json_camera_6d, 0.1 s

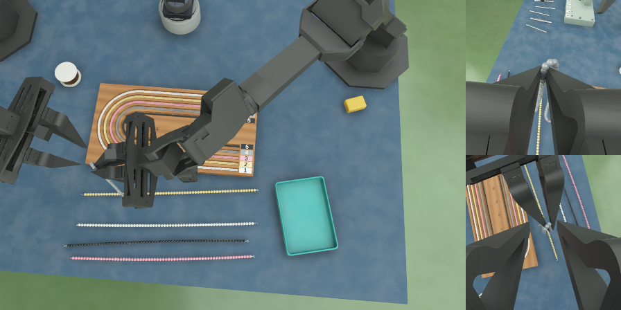R -245 -3 612, 50 36 79, -25 93 -27, 26. L -226 25 671, -84 19 51, -4 -96 29, 4. Camera 875, 0 -28 -96
{"right": {"position": [-0.245, -0.003, 0.612], "rotation": [0.830, 0.064, -0.554, -0.250, 0.931, -0.267], "gripper": 0.026}, "left": {"position": [-0.226, 0.025, 0.671], "rotation": [-0.545, -0.219, -0.809, -0.043, -0.957, 0.288], "gripper": 0.004}}

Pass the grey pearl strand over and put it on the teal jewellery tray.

{"right": {"position": [-0.245, -0.004, 0.611], "rotation": [0.830, 0.064, -0.555, -0.250, 0.930, -0.268], "gripper": 0.044}, "left": {"position": [-0.226, 0.025, 0.671], "rotation": [-0.544, -0.219, -0.810, -0.043, -0.957, 0.288], "gripper": 0.000}}
